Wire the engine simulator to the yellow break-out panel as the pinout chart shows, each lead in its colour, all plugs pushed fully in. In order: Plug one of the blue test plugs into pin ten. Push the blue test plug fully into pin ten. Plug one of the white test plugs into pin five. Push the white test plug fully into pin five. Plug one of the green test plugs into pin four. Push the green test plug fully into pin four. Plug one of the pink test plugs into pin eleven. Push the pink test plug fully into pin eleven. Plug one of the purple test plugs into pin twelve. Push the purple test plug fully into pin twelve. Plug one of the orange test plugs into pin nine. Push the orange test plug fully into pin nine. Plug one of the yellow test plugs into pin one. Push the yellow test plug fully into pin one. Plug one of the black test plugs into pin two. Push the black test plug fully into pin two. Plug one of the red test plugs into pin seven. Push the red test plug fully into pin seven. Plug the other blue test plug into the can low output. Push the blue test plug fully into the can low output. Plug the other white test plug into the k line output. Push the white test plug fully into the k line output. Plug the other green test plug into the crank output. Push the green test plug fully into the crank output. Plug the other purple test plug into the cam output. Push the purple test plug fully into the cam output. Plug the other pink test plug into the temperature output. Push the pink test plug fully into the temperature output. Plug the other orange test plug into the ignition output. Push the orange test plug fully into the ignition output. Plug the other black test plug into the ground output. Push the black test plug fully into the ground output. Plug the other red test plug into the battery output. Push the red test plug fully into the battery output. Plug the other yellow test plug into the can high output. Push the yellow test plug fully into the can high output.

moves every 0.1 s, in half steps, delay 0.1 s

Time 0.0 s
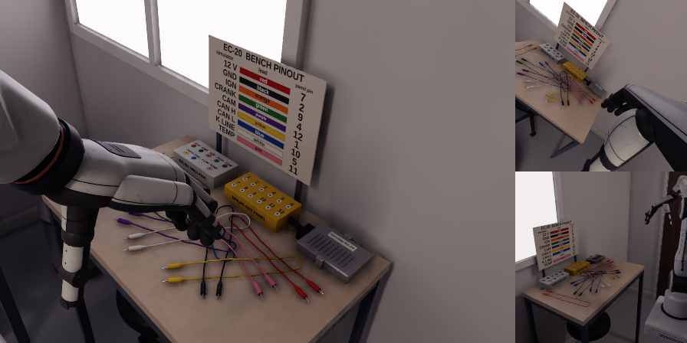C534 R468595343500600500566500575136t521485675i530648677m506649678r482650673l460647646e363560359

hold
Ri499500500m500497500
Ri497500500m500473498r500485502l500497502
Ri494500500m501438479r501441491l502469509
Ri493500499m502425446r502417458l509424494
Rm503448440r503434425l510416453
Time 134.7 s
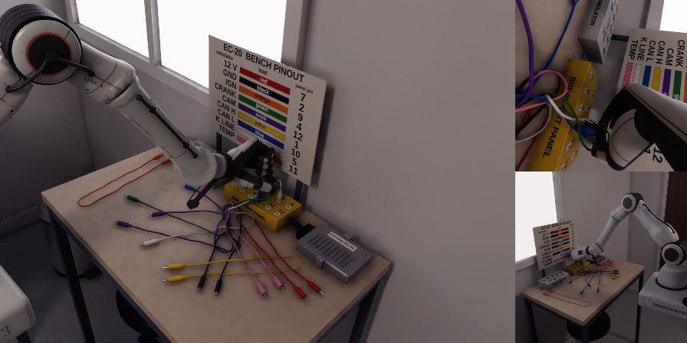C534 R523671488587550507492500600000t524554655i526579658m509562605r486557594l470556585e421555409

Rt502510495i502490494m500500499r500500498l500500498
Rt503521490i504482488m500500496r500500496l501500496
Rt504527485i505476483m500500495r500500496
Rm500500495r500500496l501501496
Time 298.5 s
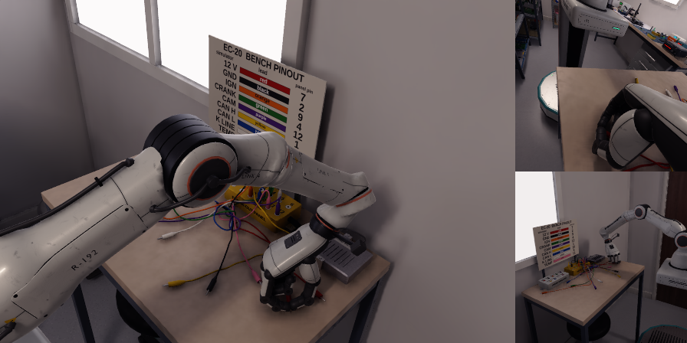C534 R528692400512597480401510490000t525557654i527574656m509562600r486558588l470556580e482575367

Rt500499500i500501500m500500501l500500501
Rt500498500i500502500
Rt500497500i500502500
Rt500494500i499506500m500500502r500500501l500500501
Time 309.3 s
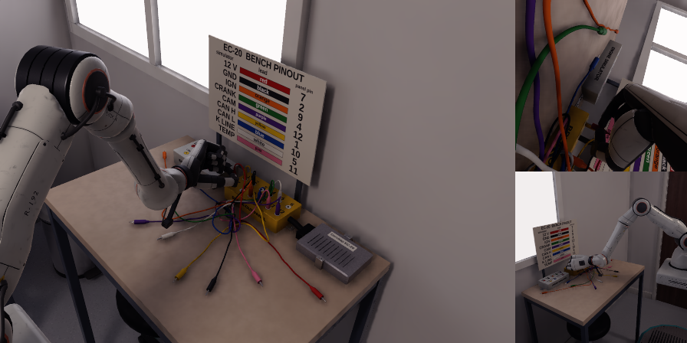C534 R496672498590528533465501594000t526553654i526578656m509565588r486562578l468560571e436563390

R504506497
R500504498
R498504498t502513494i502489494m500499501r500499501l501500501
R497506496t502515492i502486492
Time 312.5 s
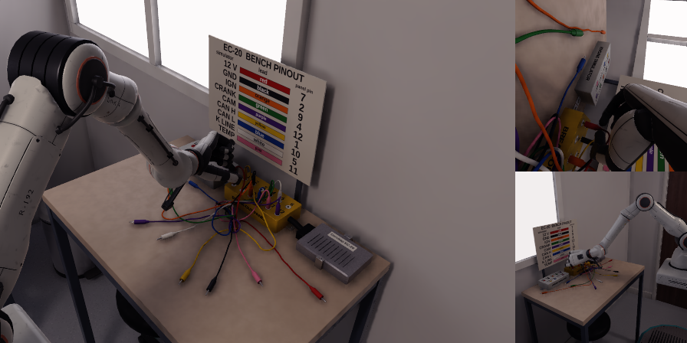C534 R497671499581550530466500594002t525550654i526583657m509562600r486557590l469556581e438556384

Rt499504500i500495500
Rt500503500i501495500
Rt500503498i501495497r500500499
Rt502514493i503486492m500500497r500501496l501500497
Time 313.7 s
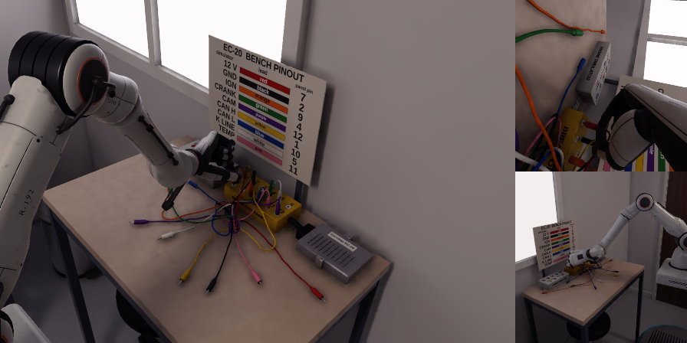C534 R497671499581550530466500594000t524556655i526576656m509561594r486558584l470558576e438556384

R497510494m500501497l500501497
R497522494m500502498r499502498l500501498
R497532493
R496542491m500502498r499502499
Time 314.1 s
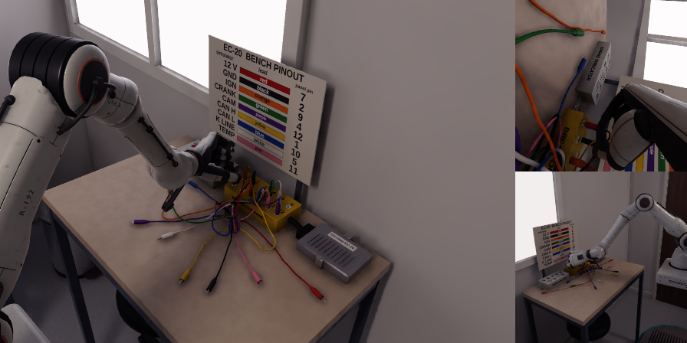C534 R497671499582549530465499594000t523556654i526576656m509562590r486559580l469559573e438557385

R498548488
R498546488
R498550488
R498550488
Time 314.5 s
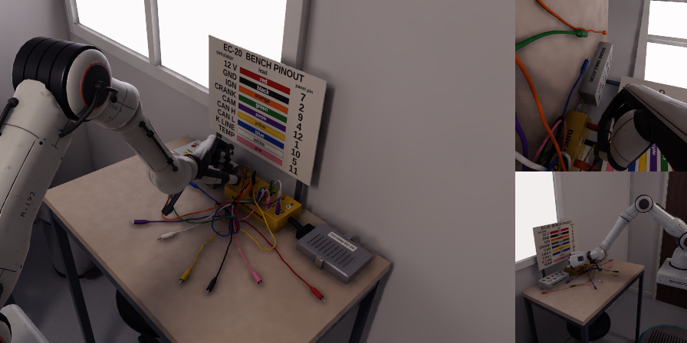C534 R496673499582548531465497594000t520556654i526576656m509564589r486561580l469559572e439559386

R498550488
hold
R498546488
R498532490
R500514492
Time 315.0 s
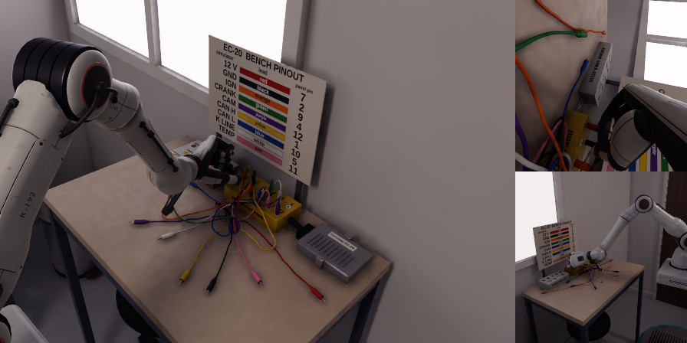C534 R496673499581549531465497594000t520556654i526576656m509564589r486561580l469559572e439559386

R500502492
R501492494m500500501
R499488494t506518490i504483489m500500503r500499502l501499502
Rt503504496i501497496m500498510r500499505l501498505
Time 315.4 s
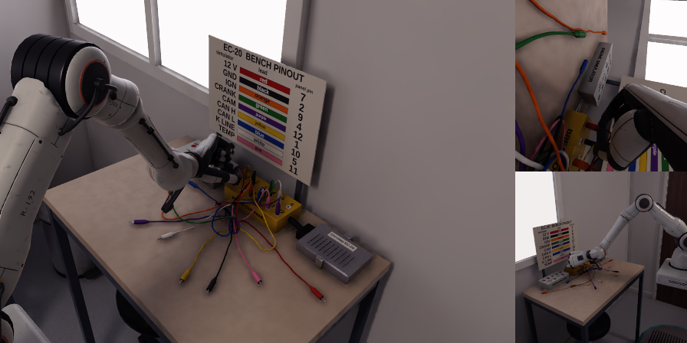C534 R496673499581550530466499594000t523556654i526576657m509564590r486560580l469559573e438557385

Rt502494500i499508500m499499510r500497512l502496508
R499490496t501493500i499509500m499499506l501498509
Rt501492501i499509501m500500503l500499506
Rt500497501i499503501m500500503r500500503
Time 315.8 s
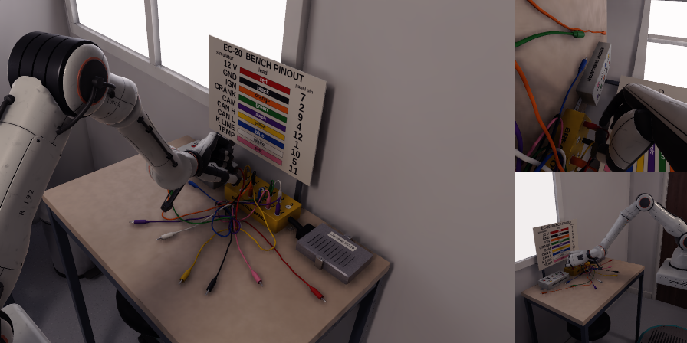C534 R496671498581550530466500594002t524550654i526584656m509562599r486557592l470556582e438557385

Rm500500503l500500502
Rm500500503
R500500498m500500503
Ri500499499m500500503l501500500
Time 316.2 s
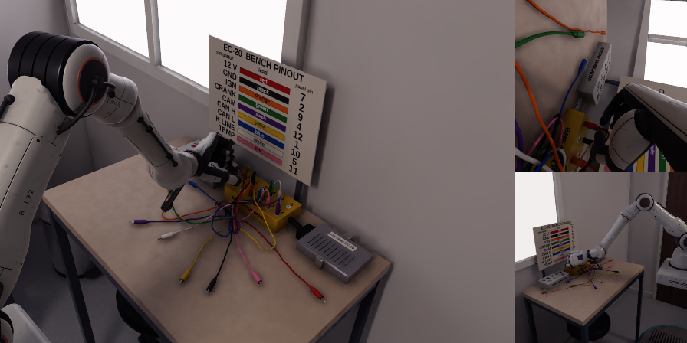C534 R496672498581550530466500594005t525548655i525586657m509562603r486557594l469556585e438557385

R499500496
hold
Ri500499500
R502498498
R497494496
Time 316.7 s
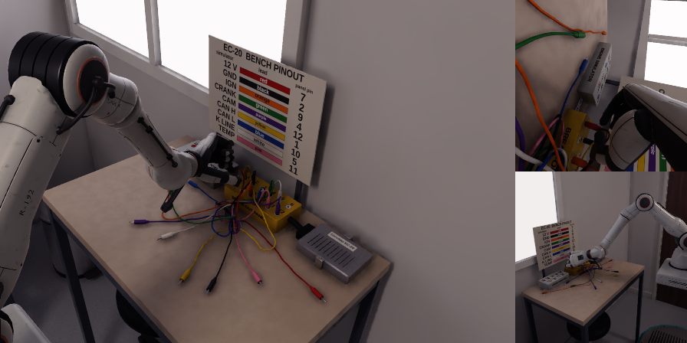C534 R496672498581550530466500594004t525548655i525586657m509562605r486557594l470556585e438557385

R488490492
R471478485
R455462476
R448446463
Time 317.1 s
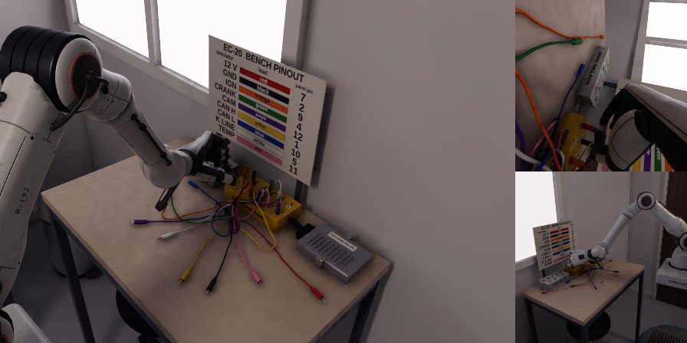C534 R490667495581550530465499594004t525548655i525586657m509562605r486557594l470556585e435552381

R449440449
R461446444
R479458453
R492474469
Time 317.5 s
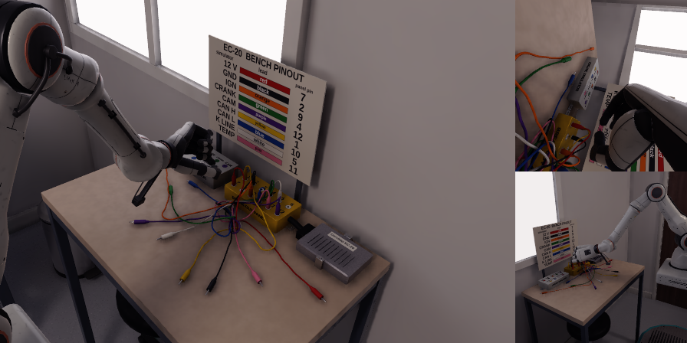C534 R482657485581550531465499594004t525548655i525586657m509562605r486557594l470556585e429541370

R499490484
hold
hold
hold
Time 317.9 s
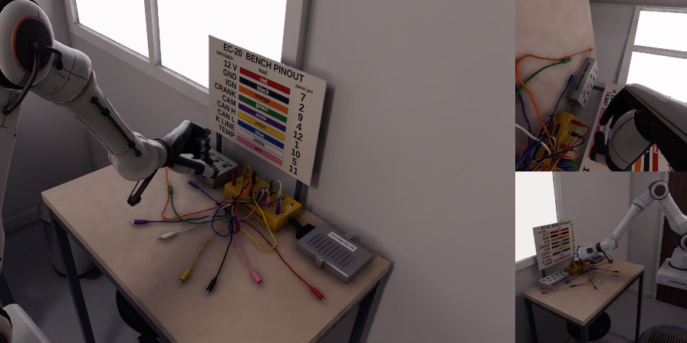C534 R482656483581550530465500594004t525548655i525586657m509562605r486557594l470556585e429540369

B500504500
B501516500
B502532500
B503545500
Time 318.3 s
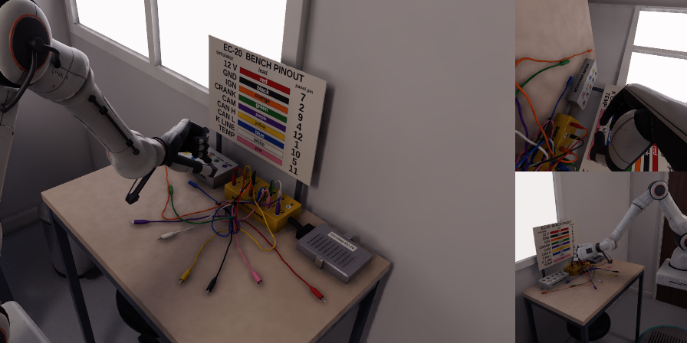C534 R479655486581550530465499594004t525548655i525586657m509562605r486557594l470556585e427540371

B504551500
B504553500
B503548501
B502538501
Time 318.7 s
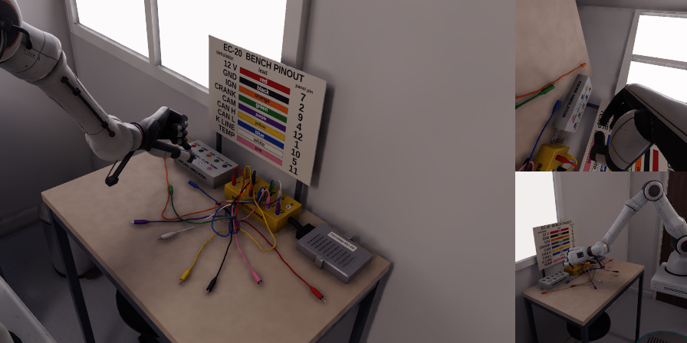C534 R461656504581550530466500594004t525548655i525586657m509562605r486557594l470556585e408540389

B501523500
hold
hold
hold
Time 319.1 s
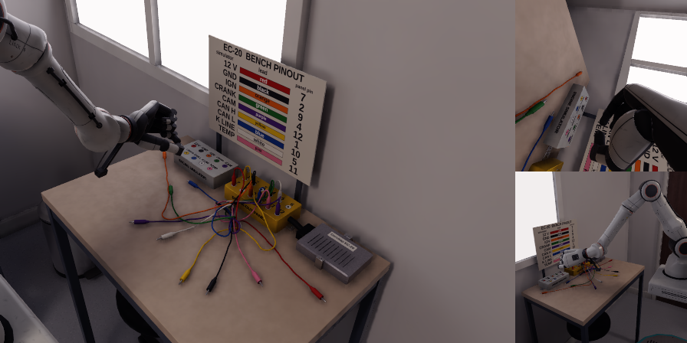C534 R457655507581550530466500594004t525548655i525586657m509562605r486557594l470556585e404540393

R498498500
hold
hold
hold
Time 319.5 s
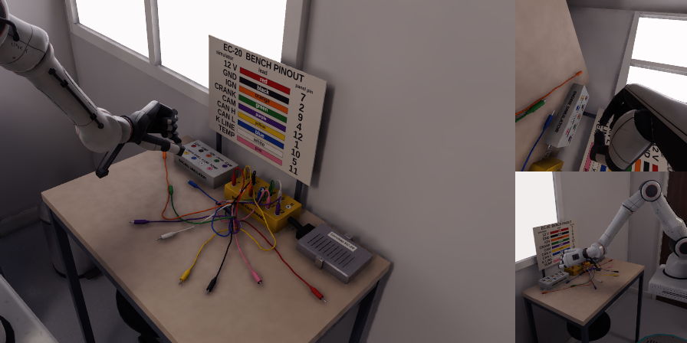C534 R457656508581550530466500594004t525548655i525586657m509562605r486557594l470556585e404540393

R501498496505504503500
R504498497509510506500
R504498497516520509500
R506496499521528512500
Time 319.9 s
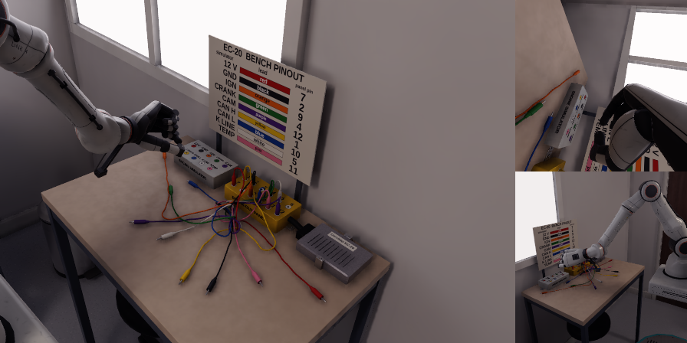C534 R458656508581552527473492596004t525548655i525586657m509562605r486557594l470556585e403541394

R506500499528534517500
R508504498532538518500
R508506498532540518500
R508508498532542520500
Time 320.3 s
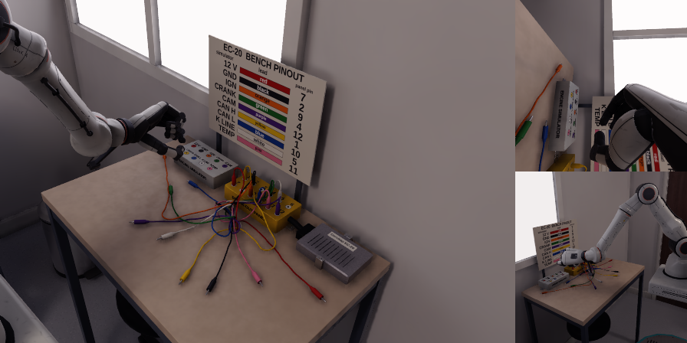C534 R459657507579558518499472596004t524548655i525586657m509562605r486557594l470556585e402544398

R509508496532542520500
R509508496532542518500
R509510496532544518500
R508510498534544518500
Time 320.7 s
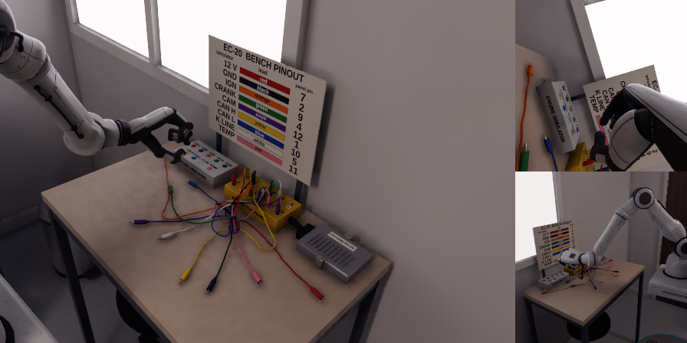C534 R461660507572569509538451578004t524548655i525586657m509562605r486557594l470556585e399550406

R508510498534542518500
R509510496532542520500
R509508496532542520500
R509508496532542518500
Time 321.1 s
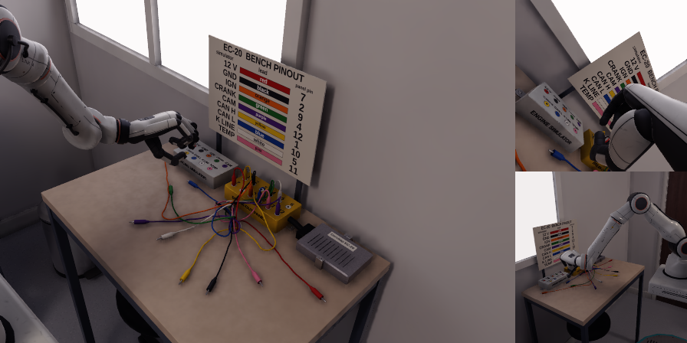C534 R462663507562578506567443548004t524548655i525586657m509562605r486557594l470556585e398555411

R511510494532542520500
R511510494532542520500
R511510494532542520500
R511512494532542520500
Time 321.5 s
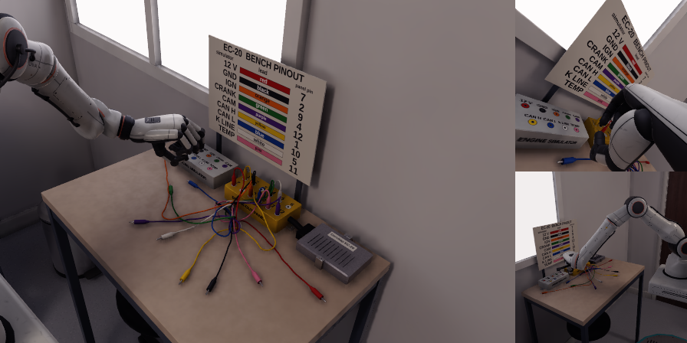C534 R464666506552585508583447515004t525548655i525586657m509562605r486557594l470556585e398559414

R511510494532542520500
R511510494530540521500
R511512492533540522500
R511512492532540520500
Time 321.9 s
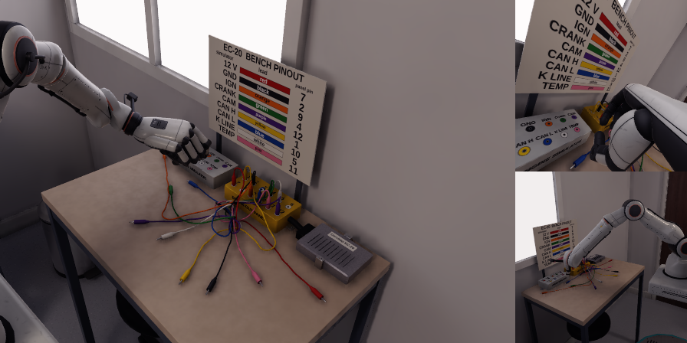C534 R465669506542590515590463476004t525548655i525586657m509562605r486557594l470556585e400563416

R511514492530542521500
R511520492530540521500
R511522492528536519500
R509520492524530518500
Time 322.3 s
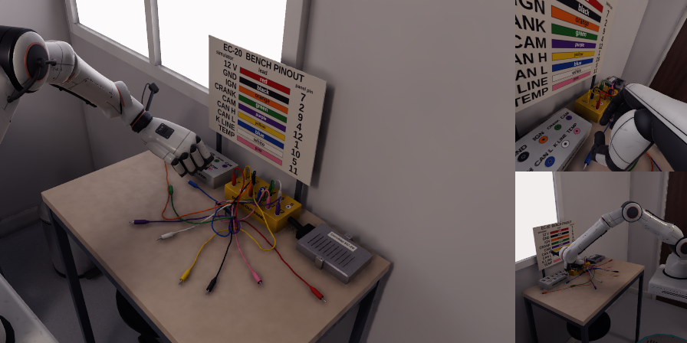C534 R468674505533590527579489440004t524548655i525586657m509562605r486557594l470556585e404566418

R505516495517520513500
R505512495512514508500
hold
hold
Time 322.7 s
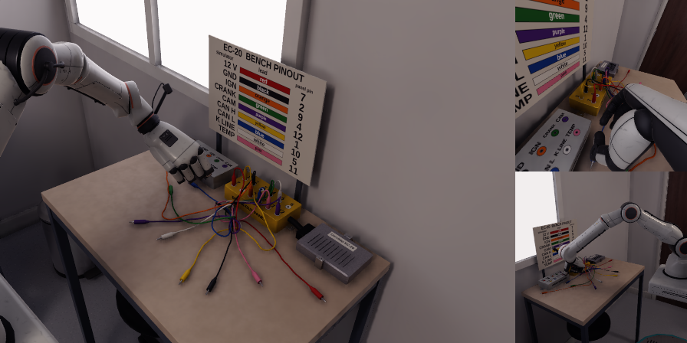C534 R468677505530590532572500431004t524548655i525586657m509562605r486557594l470556585e406566418

hold
hold
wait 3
R502508500t500505500i501495500
R504522501
